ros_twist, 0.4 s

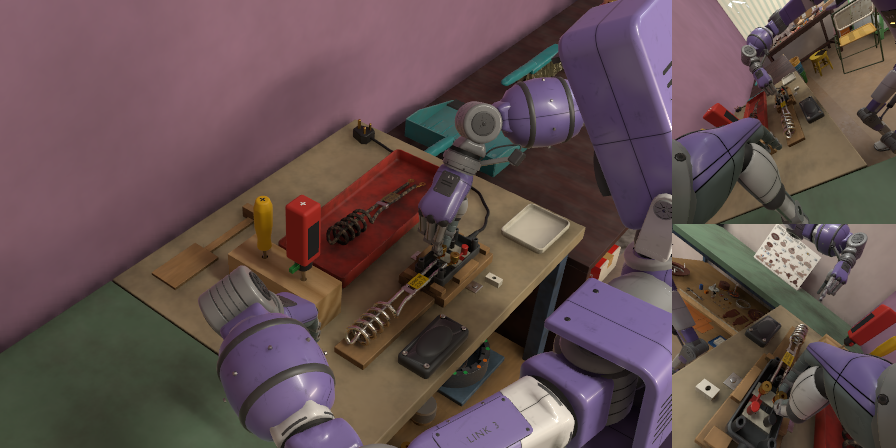R 483 -92 905, -1 0 -100, -11 99 0, 1, tips 14 36 124, 16 60 125, 6 44 70, -10 40 61. L 435 324 984, 1 0 -100, -23 97 0, 66, tips 15 8 124, 16 -102 125, 6 -43 74, -10 -40 66. Base. Camera -154 909 1926, 51 -57 -64, -74 -68 2

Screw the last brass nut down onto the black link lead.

right_twist: {linear: {x: 0.000, y: 0.000, z: -0.002}, angular: {x: -0.02, y: 0.01, z: -1.60}}
right_gripper: {position: 0.000}
right_thumb: {thumb_x: 0.003, thumb_y: 0.001, thumb_z: -0.001}
right_index: {index_x: 0.000, index_y: 0.000, index_z: 0.000}
right_middle: {middle_x: 0.000, middle_y: 0.000, middle_z: -0.007}
right_ring: {ring_x: 0.000, ring_y: 0.001, ring_z: -0.007}
left_twist: {linear: {x: 0.000, y: 0.000, z: 0.000}, angular: {x: 0.00, y: 0.00, z: 0.00}}
left_gripper: {position: 0.066}
left_thumb: {thumb_x: 0.000, thumb_y: 0.000, thumb_z: 0.000}
left_index: {index_x: 0.000, index_y: 0.000, index_z: 0.000}
left_middle: {middle_x: 0.000, middle_y: 0.000, middle_z: 0.000}
left_ring: {ring_x: 0.000, ring_y: 0.000, ring_z: 0.000}
cmd_vel: {linear: {x: 0.000, y: 0.000}, angular: {z: 0.000}}
